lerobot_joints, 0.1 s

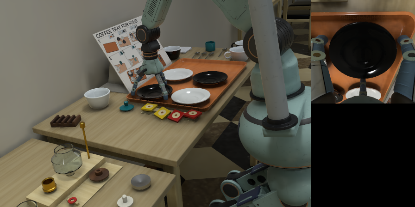R joints 9 28 110 4 32 18, 435 -68 782, 0 1 -100, 86 -50 0, 142, tips 0 -92 141, 79 45 141, -79 46 141. Torso joints 190. Base. Camera -252 1000 1305, 49 -77 -41, -86 -50 -11
{"j1.pos": 8.7, "j2.pos": 27.7, "j3.pos": 109.7, "j4.pos": 4.1, "j5.pos": 32.1, "j6.pos": 18.3, "grip.pos": 100, "thumb_x.pos": 0.0, "thumb_y.pos": -91.7, "thumb_z.pos": 140.8, "index_x.pos": 78.6, "index_y.pos": 45.5, "index_z.pos": 141.4, "middle_x.pos": -79.5, "middle_y.pos": 45.7, "middle_z.pos": 141.0, "t1.pos": 190.4, "forward.pos": 0.0, "left.pos": 0.0, "turn_left.pos": 0.0}

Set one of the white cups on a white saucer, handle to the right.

{"j1.pos": 8.7, "j2.pos": 26.6, "j3.pos": 109.8, "j4.pos": 4.0, "j5.pos": 33.0, "j6.pos": 18.4, "grip.pos": 100, "thumb_x.pos": 0.0, "thumb_y.pos": -91.4, "thumb_z.pos": 141.0, "index_x.pos": 78.6, "index_y.pos": 45.5, "index_z.pos": 141.3, "middle_x.pos": -79.3, "middle_y.pos": 45.7, "middle_z.pos": 141.1, "t1.pos": 190.4, "forward.pos": 0.0, "left.pos": 0.0, "turn_left.pos": 0.0}
